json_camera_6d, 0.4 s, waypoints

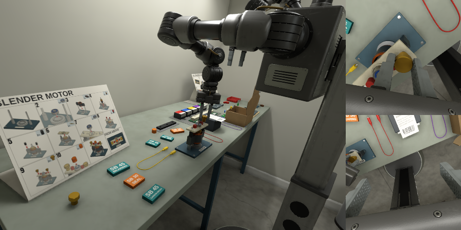R 337 -276 1017, -11 94 32, 72 -14 68, 110. L 159 5 945, -12 94 32, 99 12 0, 27. Base. Camera 447, 11 -94 -32
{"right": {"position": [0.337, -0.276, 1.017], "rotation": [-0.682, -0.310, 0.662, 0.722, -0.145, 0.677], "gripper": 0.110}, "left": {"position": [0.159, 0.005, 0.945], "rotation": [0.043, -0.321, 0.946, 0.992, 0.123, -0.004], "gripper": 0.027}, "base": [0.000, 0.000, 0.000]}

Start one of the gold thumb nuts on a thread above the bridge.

{"right": {"position": [0.337, -0.276, 1.017], "rotation": [-0.682, -0.311, 0.662, 0.722, -0.145, 0.677], "gripper": 0.110}, "left": {"position": [0.158, 0.011, 0.947], "rotation": [0.044, -0.318, 0.947, 0.993, 0.117, -0.007], "gripper": 0.000}, "base": [0.000, 0.000, 0.000]}
